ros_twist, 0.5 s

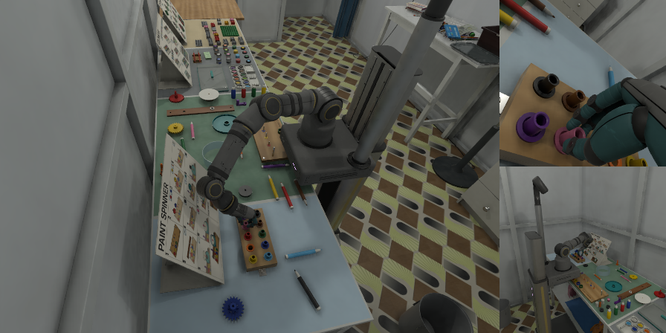R 407 302 51, -2 1 -100, -93 36 2, 8, tips 12 29 105, 20 48 105, 5 50 105. Base. Camera 525 754 858, -17 -65 -74, -98 20 5

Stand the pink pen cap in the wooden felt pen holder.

twist: {linear: {x: 0.000, y: -0.001, z: -0.004}, angular: {x: 0.00, y: 0.00, z: 0.00}}
gripper: {position: 0.014}
thumb: {thumb_x: -0.001, thumb_y: -0.023, thumb_z: 0.005}
index: {index_x: 0.002, index_y: 0.015, index_z: 0.003}
middle: {middle_x: 0.000, middle_y: 0.017, middle_z: 0.004}
cmd_vel: {linear: {x: 0.000, y: 0.000}, angular: {z: 0.000}}
